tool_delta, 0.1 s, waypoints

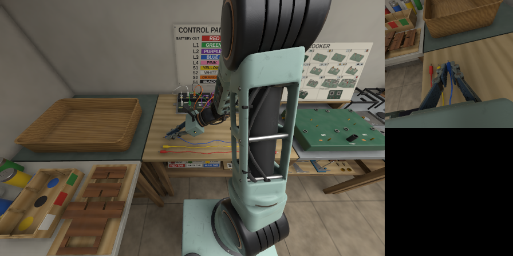R -109 511 388, -79 62 3, -1 -6 100, 12. Base. Camera 565, 0 76 65, 100 0 0

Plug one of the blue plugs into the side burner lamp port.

R487528443504485479488 B500500500
